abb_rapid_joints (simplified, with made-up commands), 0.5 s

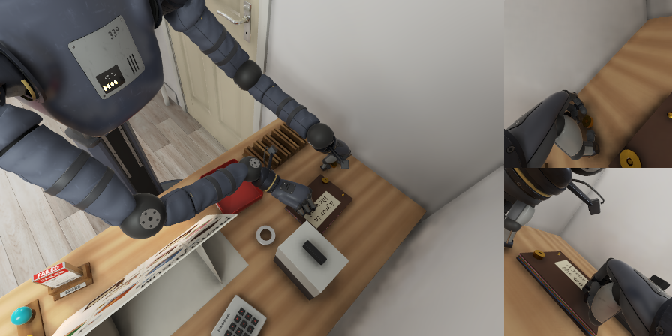R joints 40 -4 -86 63 -32 -64 98, 572 122 21, 52 5 -85, 85 6 52, 0, tips 21 44 80, 17 51 125, 6 44 75, -10 40 66, -22 39 60. L joints 28 25 -33 74 -2 -81 82, 587 334 -3, 0 0 -100, -54 -84 0, 21, tips 17 -22 106, 17 -72 107, 6 -44 74, -10 -40 66, -22 -39 59. Torso joints 761. Base. Camera 575 -278 743, -25 51 -82, 87 49 3
T_ROB_R: MoveAbsJ [39.6,-3.8,-86.0,62.7,-32.2,-63.6,98.0], v10, fine, tool0;
T_ROB_R: g_MoveTo 0.0;
T_ROB_R: Set_thumb [21.3,44.1,80.2];
T_ROB_R: Set_index [16.7,50.8,125.3];
T_ROB_R: Set_middle [6.1,43.8,74.6];
T_ROB_R: Set_ring [-9.9,40.5,66.4];
T_ROB_R: Set_little [-22.3,38.6,59.8];
T_ROB_L: MoveAbsJ [27.7,24.8,-32.6,73.6,-2.2,-80.8,81.9], v10, fine, tool0;
T_ROB_L: g_MoveTo 20.5;
T_ROB_L: Set_thumb [16.8,-22.3,106.4];
T_ROB_L: Set_index [17.0,-71.8,107.4];
T_ROB_L: Set_middle [5.7,-43.7,74.5];
T_ROB_L: Set_ring [-9.6,-40.2,65.6];
T_ROB_L: Set_little [-21.5,-38.8,59.5];
Set_torso [760.8];
Set_base [0.0,0.0,0.0];

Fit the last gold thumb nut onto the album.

T_ROB_R: MoveAbsJ [39.2,-4.4,-86.3,59.9,-31.5,-62.1,98.4], v30, fine, tool0;
T_ROB_R: Set_thumb [21.2,44.6,80.1];
T_ROB_R: Set_index [17.6,44.3,122.4];
T_ROB_R: Set_middle [6.4,43.8,74.3];
T_ROB_R: Set_ring [-9.9,40.1,66.4];
T_ROB_R: Set_little [-22.3,38.6,59.7];
T_ROB_L: MoveAbsJ [28.1,24.5,-32.7,72.4,-2.2,-80.1,81.8], v10, fine, tool0;
T_ROB_L: g_MoveTo 13.0;
T_ROB_L: Set_thumb [16.8,-27.3,106.3];
T_ROB_L: Set_index [17.8,-66.0,107.3];
T_ROB_L: Set_middle [5.7,-43.8,74.6];
T_ROB_L: Set_little [-21.4,-38.8,59.5];
Set_torso [759.8];
